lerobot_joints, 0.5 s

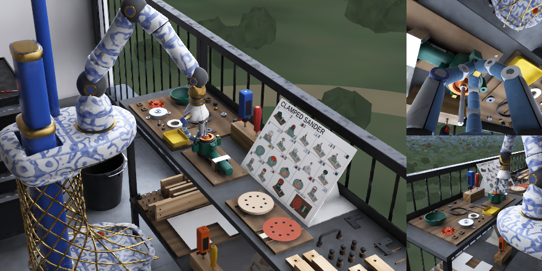R joints 27 25 -17 117 13 42 -142, 363 -251 109, -1 4 -100, 0 100 4, 4, tips 0 -7 146, 11 4 145, -11 5 146. Torso joints 514. Base. Camera -596 -2048 1298, 42 76 -50, 88 -48 0
{"j1.pos": 26.7, "j2.pos": 24.8, "j3.pos": -16.5, "j4.pos": 116.9, "j5.pos": 12.6, "j6.pos": 42.0, "j7.pos": -141.6, "grip.pos": 3, "thumb_x.pos": 0.0, "thumb_y.pos": -7.1, "thumb_z.pos": 145.7, "index_x.pos": 10.5, "index_y.pos": 4.0, "index_z.pos": 145.3, "middle_x.pos": -11.1, "middle_y.pos": 5.1, "middle_z.pos": 145.9, "t1.pos": 514.3, "forward.pos": 0.0, "left.pos": 0.0, "turn_left.pos": 0.0}

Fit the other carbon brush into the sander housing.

{"j1.pos": 27.1, "j2.pos": 25.9, "j3.pos": -16.1, "j4.pos": 117.2, "j5.pos": 13.1, "j6.pos": 40.6, "j7.pos": -142.1, "grip.pos": 0, "thumb_x.pos": 0.0, "thumb_y.pos": -4.4, "thumb_z.pos": 144.4, "index_x.pos": 1.6, "index_y.pos": 2.0, "index_z.pos": 141.3, "middle_x.pos": -2.4, "middle_y.pos": 2.8, "middle_z.pos": 141.9, "t1.pos": 514.3, "forward.pos": -0.1, "left.pos": 0.2, "turn_left.pos": 0.0}
